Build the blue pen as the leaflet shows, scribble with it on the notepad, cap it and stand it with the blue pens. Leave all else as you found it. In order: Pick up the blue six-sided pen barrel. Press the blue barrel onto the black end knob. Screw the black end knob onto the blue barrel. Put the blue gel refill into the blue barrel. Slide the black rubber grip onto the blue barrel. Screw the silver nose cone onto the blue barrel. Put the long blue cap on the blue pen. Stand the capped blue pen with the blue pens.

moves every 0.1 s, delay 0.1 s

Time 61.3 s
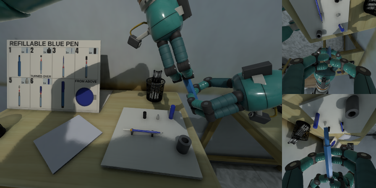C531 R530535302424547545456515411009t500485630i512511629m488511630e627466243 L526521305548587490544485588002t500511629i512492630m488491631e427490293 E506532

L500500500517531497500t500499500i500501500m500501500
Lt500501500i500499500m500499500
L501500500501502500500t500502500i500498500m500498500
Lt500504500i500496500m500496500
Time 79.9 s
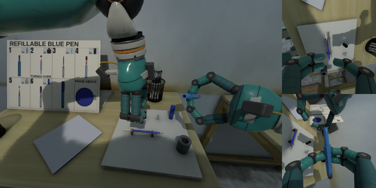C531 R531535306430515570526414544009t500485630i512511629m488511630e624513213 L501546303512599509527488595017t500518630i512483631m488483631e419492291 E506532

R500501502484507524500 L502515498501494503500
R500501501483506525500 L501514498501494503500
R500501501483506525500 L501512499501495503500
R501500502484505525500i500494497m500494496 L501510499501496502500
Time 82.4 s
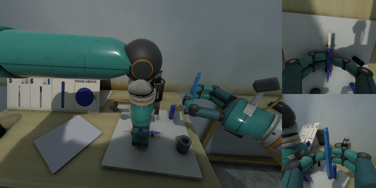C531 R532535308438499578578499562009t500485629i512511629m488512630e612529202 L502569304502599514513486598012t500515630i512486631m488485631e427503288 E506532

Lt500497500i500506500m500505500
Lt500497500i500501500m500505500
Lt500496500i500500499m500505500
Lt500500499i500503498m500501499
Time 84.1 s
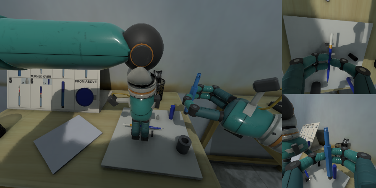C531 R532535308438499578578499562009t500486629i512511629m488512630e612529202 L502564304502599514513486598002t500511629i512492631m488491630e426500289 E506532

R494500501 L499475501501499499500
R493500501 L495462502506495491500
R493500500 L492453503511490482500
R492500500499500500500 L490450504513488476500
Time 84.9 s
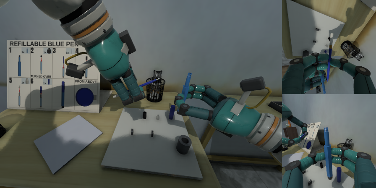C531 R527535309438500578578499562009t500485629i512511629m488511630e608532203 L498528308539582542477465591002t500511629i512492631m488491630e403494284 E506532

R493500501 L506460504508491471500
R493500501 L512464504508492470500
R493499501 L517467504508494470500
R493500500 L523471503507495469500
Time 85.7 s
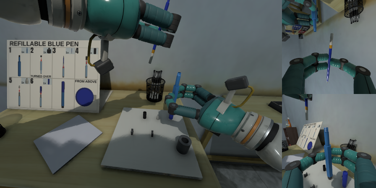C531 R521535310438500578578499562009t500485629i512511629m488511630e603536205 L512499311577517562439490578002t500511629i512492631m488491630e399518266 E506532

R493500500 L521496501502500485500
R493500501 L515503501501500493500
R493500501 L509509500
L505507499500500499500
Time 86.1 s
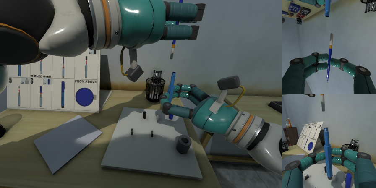C531 R518535310438500578578499562009t500485629i512511629m488511630e600537205 L520498311578501562438499578002t500511629i512492631m488491630e410531258 E506532

hold
hold
hold
L499504499501500500500
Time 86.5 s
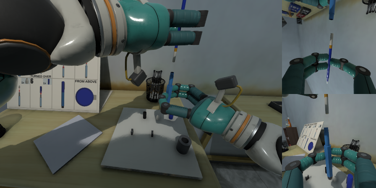C531 R517535310438500578578499562009t500485629i512511629m488511630e600538205 L521499311578500562438500578002t500511629i512492631m488491630e411533256 E506532

L499507497502500500500
L500509496502500500500
L500508496502500500500
L500507498
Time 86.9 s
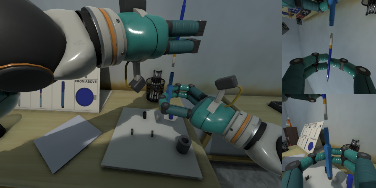C531 R517535310438500578578499562009t500485629i512511629m488511630e600538205 L521502309578498562438498578002t500511629i512492631m488491630e411534253 E506532

L500505500
hold
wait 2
L500501499
L501502499500500499500
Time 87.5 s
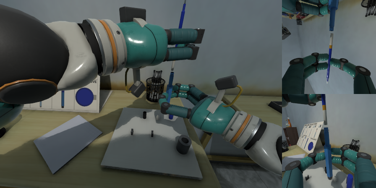C531 R517535310438500578578499562009t500485629i512511629m488511630e600538205 L521503309578498562438498578002t500511629i512492631m488491630e410535251 E506532

L501502500
L500503500
L500503500
L500504500
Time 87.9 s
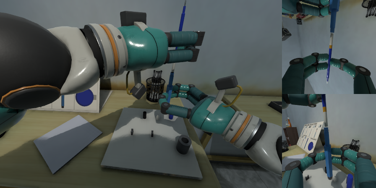C531 R517535310438500578578499562009t500485629i512511629m488511630e600538205 L521504309578497562438498578002t500511629i512492631m488491630e410536250 E506532

L500503500
L500503500
L500502500
hold
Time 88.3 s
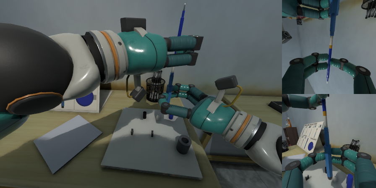C531 R517535310438500578578499562009t500485629i512511629m488511630e600538205 L521506309578497562438498578002t500511629i512492631m488491630e410536249 E506532

hold
L500505500
L500510500
L500513500
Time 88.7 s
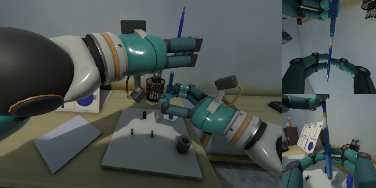C531 R517535310438500578578499562009t500485629i512511629m488511630e600538205 L521507309578497562438498578002t500511629i512492631m488491630e410537248 E506532

L500512501
L500512501
L500511500t500498499i500503499m500504498
L500506500
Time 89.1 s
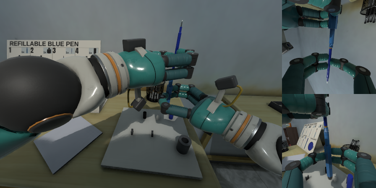C531 R517535310438500578578499562009t500485629i512511629m488511630e600538205 L521512309578497562438498578002t500511629i512492631m488491630e410538245 E506532

L500502500
hold
hold
Lt500499499i500501499m500501499
Lt500499500i500501500m500500501
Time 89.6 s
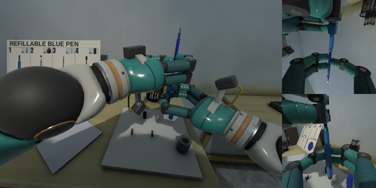C531 R517535310438500578578499562009t500485629i512511629m488511630e600538205 L521514309578497562438498578002t500511629i512492631m488492630e410539244 E506532

Lt500501500i500498500m500498500
Lt500503500i500497500m500497500
Lt500504500i500496500m500496499
Lt500508500i500490500m500492500
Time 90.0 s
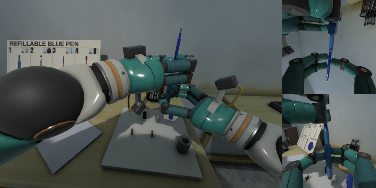C531 R517535310438500578578499562009t500485629i512511629m488511630e600538205 L521514309578497562438498578006t500513629i512490631m488489631e410539244 E506532

Li500491499m500492500
hold
hold
hold
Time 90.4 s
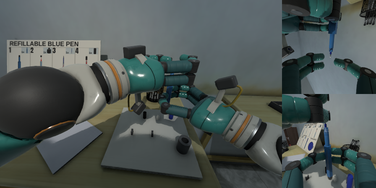C531 R517535310438500578578499562009t500485629i512511629m488511630e600538205 L521514309578497562438498578022t500520629i512481631m488481630e410539244 E506532

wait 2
L497500498
L493500494
L487502492496500499500
L482503492489500497500
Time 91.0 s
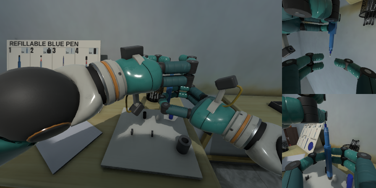C531 R517535310438500578578499562009t500485629i512511629m488511630e600538205 L519514308578498562438498578022t500521630i512481631m488481630e409539243 E506532

R500500499500499499500 L481505495478499494500e486495494
R502499499499497498500 L483508501465498491500e492495500
R504499499498495496500m500492495 L485509506457495488500e499497506
R505499499497493495500 L485509508455492488500e505500508
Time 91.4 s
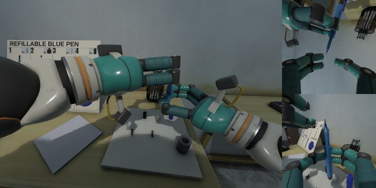C531 R518535310436501577577499564009t500485629i512511629m488511630e602536207 L512517306578511562438528573022t500521630i512481631m488481630e403537241 E506532

R506499498496491494500 L485510508455489489500e513503508
R507498498496490493500 L485510508456485489500e520505509
R507499497495490493500 L487511508457482490500e526507510
R506499497495490493500 L488512509458480491500
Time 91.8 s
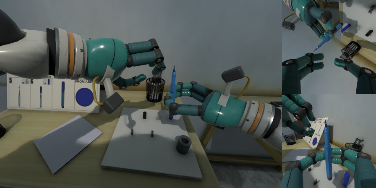C531 R520535308428511568568496573009t500485629i512511629m488511630e615523216 L505522310572539558439575526022t500521630i512481631m488481630e408538244 E506532

R506497498496490493500 L490512509460477492500
R506498498496490493500 L492514508460474493500
R506499498496490493500 L495516508462471495500
R506499498496490493500 L497517508464469496500
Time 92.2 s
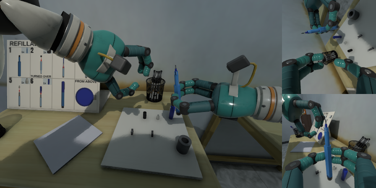C531 R522535307420523556556495583009t500485629i512511629m488511630e625503229 L500528313561563548453577458022t500521630i512481631m488481630e422540249 E506532

R506498498496489493500 L498518509465467497500
R506498498496489494500 L500519508467465499500
R506498498496489494500 L502520508470462501500
R506498497496489493500 L504521508472461502500
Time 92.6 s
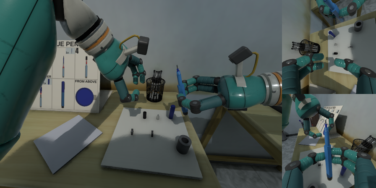C531 R524535305415533542542495590009t500485629i512511629m488511630e627479242 L499536316543583534489543410022t500521630i512481631m488481630e440539254 E506532

R505498498496490493500 L506522507475461503500e533489509
R504499498496490494500 L507522506478461505500e510485521
R504500498496490494500 L507522506480461507500e493480531
R504500498496490494500 L506523507482459509500e494476533
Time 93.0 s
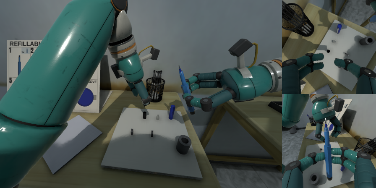C531 R527534304414543526528497596009t500485629i512511629m488511630e622461251 L501546319523596519543507410022t500521630i512481631m488481630e452534260 E506532

R503499498497491495500t500508496m500493496 L507521507484460509500e503477527
R503500498497493496500 L505518505488467508500e509482518
R503500498498494497500 L504512504493477507500e510488510
L502505502497488503500e506494504
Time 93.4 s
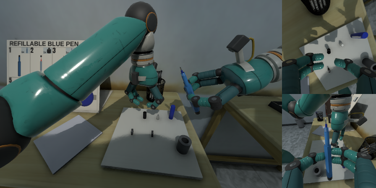C531 R529535302415550513515501599009t500485629i512511629m488511630e616452257 L503555321503600502584499446022t500521630i512481631m488481630e452525271 E506532

hold
hold
hold
L500507499
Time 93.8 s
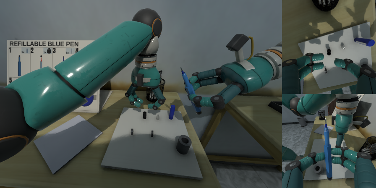C531 R529534302415552510512501599009t500485629i512511629m488511630e615451258 L504557321500600500590500456022t500521630i512481631m488481630e454524272 E506532

L500515499
L500518499
L500517499
L500516500
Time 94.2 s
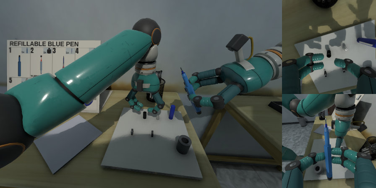C531 R529535302415552510512501599009t500485629i512511629m488511630e615451258 L504562321500600500590500455022t500521630i512481631m488481630e453525271 E506532

L500514500
L500510500
L500507500
hold
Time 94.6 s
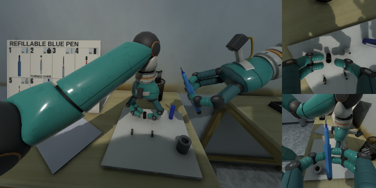C531 R529534302415551510512501599009t500485629i512511629m488511630e615451258 L504568321500600500589500455022t500521630i512481631m488481630e453527269 E506532

hold
Lt500494500i500504500m500504500
Li500505500m500505500
Lt500494500i500505500m500505500
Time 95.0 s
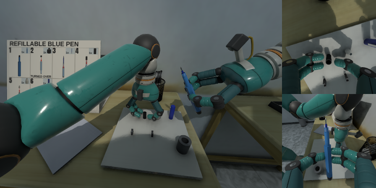C531 R529534302415551510512501599009t500485629i512511629m488511630e615451258 L504568321500600500589500455021t500520630i512481631m488481630e453527269 E506532

Li500505500m500505500
Ri500493496m500494497 Lt500498500i500505500m500505500
Lt500497500i500505500m500505500
Lt500497500i500505500m500505500
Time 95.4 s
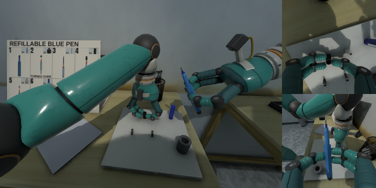C531 R529534302415551510512501599009t500485629i512511629m488511630e615451258 L504568321500600500589500455009t500514630i512487631m488487631e453527269 E506532

Lt500501500i500499500m500505500
Li500499499m500505500
Lt500499499i500502499m500500499
Lt500496498i500504499m500500499
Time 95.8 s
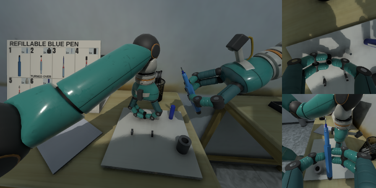C531 R529534302415551510512501599009t500485629i512511629m488511630e615451258 L504568321500600500589500455006t500514630i512488631m488493631e453527269 E506532

Lt500495497i500505498m500500498
Lt500496498m500501499
L500497500i500505498
L500494500
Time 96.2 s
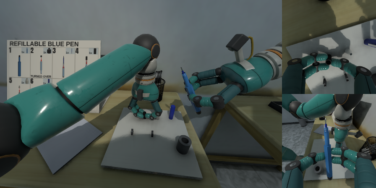C531 R529534302415551510512501599009t500485629i512511629m488511630e615451258 L504568321500600500589500455003t500512629i512489631m488494629e453527269 E506532

L500492500
L500491500m500501500
L500489500
L500489500
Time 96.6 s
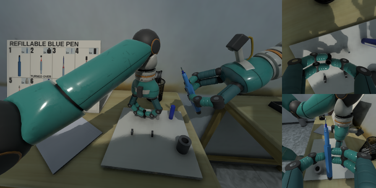C531 R529534302415551510512501599009t500485629i512511629m488511630e615451258 L504565321500600500589500455003t500512629i512489631m488494629e453526269 E506532

hold
hold
hold
L499488499i500506497e498496505
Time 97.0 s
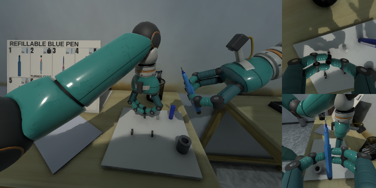C531 R529534302415551510512501599009t500485629i512511629m488511630e615451258 L504562321500600500590500455003t500512629i512489631m488495629e453526270 E506532

L498474499e491489513
L494461497500499496500e473481523
L489455493499497492500e459477525
L486452490498496490500e458477522
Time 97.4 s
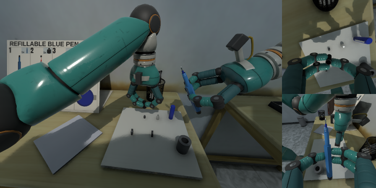C531 R529534302415551510512501599009t500485629i512511629m488511630e615451258 L503553320502600501590498456003t500512629i512489631m488495629e448521275 E506532

L487451489497497489500e464478517
R500500500 L492451488496497487500e471481513
L498450487497496486500e475479512
L509455484496495486500e481478511
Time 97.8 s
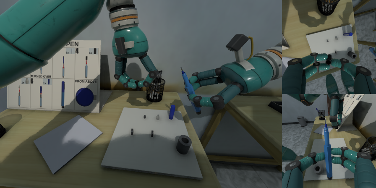C531 R529534302415551510512501599009t500485629i512511629m488511630e615451258 L498531316519598499590482461003t500512629i512489631m488495629e433512283 E506532

L521460482496495485500e486477510
L531468481495495484500e490480509
L535477482495495484500e494484507
L531487487496497489500e503492505
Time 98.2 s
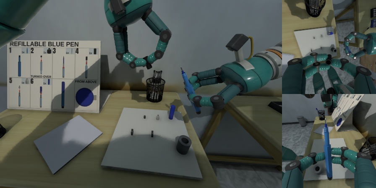C531 R529534302415551510512501599009t500485629i512511629m488511630e615451258 L507514308540592496587461469003t500512629i512489631m488495629e426503288 E506532

L525493491498499494500
L518501495
L512504498
L506503500
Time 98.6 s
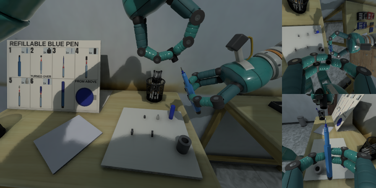C531 R529534302415551510512501599009t500485629i512511629m488511630e615451258 L518511304549587494583451473003t500512629i512489631m488495629e429501289 E506532

L502501500
hold
Lt500497499i500507496
hold
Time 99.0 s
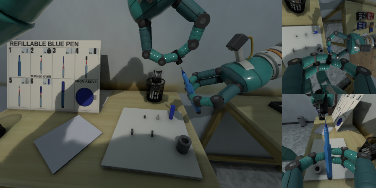C531 R529534302415551510512501599009t500485629i512511629m488511630e615451258 L519511304549587494583451473003t500512629i512489631m488495629e430501289 E506532

L502502501502499501500
L504505501504498502500
L504506500
L504507500
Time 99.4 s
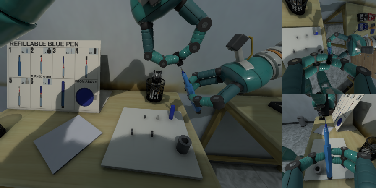C531 R529534302415551510512501599009t500485629i512511629m488511630e615451258 L520513304548588498584453473003t500512629i512489631m488495629e431501289 E506532

L504508500
L504507500
hold
L501501500
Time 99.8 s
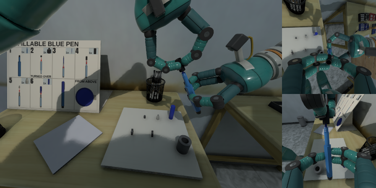C531 R529534302415551510512501599009t500485629i512511629m488511630e615451258 L522516304548588498584453473003t500512629i512489631m488495629e432502289 E506532

hold
hold
L500501499500500501500
L501501499500500502500
L502502499
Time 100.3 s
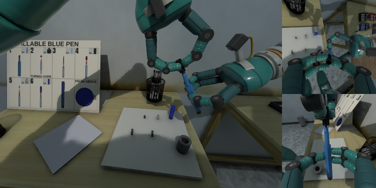C531 R529534302415551510512501599009t500485629i512511629m488511630e615451258 L522516304547588498585454473003t500512630i512489631m488495629e432502289 E506532

L502502500
L501503500
L501503500
L502503500
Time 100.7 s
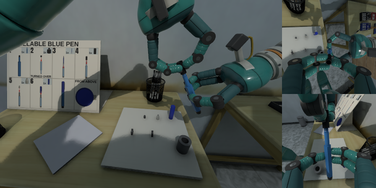C531 R529534302415551510512501599009t500485629i512511629m488511630e615451258 L523517304546589498585455473003t500512630i512489631m488495629e433502289 E506532

L502503500
L502503499
L501503499
L501502500
